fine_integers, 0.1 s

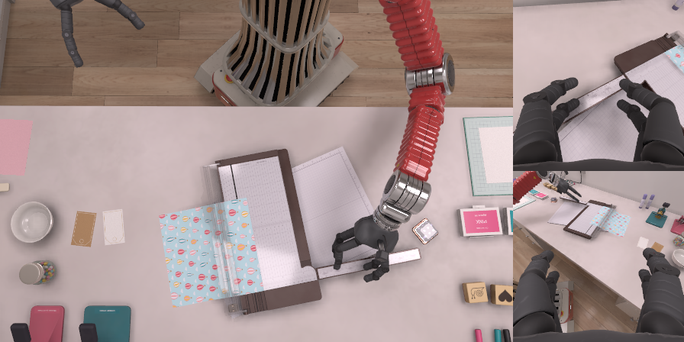R 523 -43 252, 14 83 -54, 99 -15 3, 126, tips 18 -74 147, 18 74 147, -18 74 147, -18 -74 147. L 469 662 57, 68 23 -69, 41 -91 10, 60, tips 18 38 146, 18 -38 147, -18 -38 147, -18 39 146. Camera 599 467 1035, -13 -12 -98, -71 71 0
52272,-4348,25228,-17483,-15333,-9878,12610,1842,-7382,14668,1842,7363,14674,-1842,7363,14674,-1842,-7363,14674,46884,66239,5678,-27499,-6536,-11942,5979,1842,3778,14636,1842,-3801,14682,-1842,-3828,14678,-1842,3858,14637

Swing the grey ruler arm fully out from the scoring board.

52243,-4372,25254,-17479,-15338,-9890,12610,1842,-7381,14669,1842,7362,14675,-1842,7362,14675,-1842,-7362,14675,48024,64122,7415,-27568,-6153,-11375,4157,1842,2819,14586,1842,-2637,14582,-1842,-2665,14577,-1842,2644,14537
